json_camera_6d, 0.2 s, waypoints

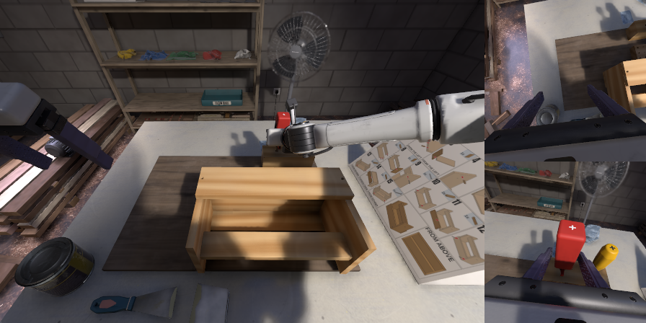R 134 -91 666, -1 -15 99, 100 0 1, 66. L -325 0 355, 0 46 89, 100 0 0, 112. Base. Head 0 43. Camera 532, 0 -73 -68
{"right": {"position": [0.134, -0.091, 0.666], "rotation": [0.000, -0.988, -0.153, 1.000, -0.001, 0.005], "gripper": 0.066}, "left": {"position": [-0.325, 0.000, 0.355], "rotation": [0.001, -0.890, 0.455, 1.000, -0.001, -0.004], "gripper": 0.112}, "base": [0.000, 0.000, 0.000], "head": [-0.001, 0.749]}

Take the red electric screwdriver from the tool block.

{"right": {"position": [0.135, -0.091, 0.666], "rotation": [0.001, -0.989, -0.148, 1.000, 0.000, 0.005], "gripper": 0.032}, "left": {"position": [-0.325, 0.000, 0.355], "rotation": [-0.001, -0.890, 0.456, 1.000, -0.003, -0.003], "gripper": 0.112}, "base": [0.000, 0.000, 0.000], "head": [0.002, 0.749]}
